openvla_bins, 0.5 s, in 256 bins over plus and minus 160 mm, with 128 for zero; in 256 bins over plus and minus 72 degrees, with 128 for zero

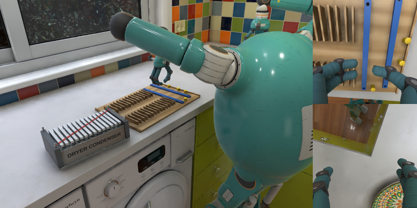R 527 -300 1289, 2 89 45, -90 -18 40, 126, tips 0 -75 146, 12 74 147, -12 74 147. L 29 -99 1200, 3 90 44, 68 -34 65, 25, tips 0 22 129, 12 -21 131, -12 -21 130. Base. Camera 525, -3 -89 -45

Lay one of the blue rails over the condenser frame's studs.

128 128 128 128 128 128 255 128 128 128 128 128 128 128 128 128 127 156 145 128 128 128 50 128 128 128 128 128 128 128 128 128 128 128 128
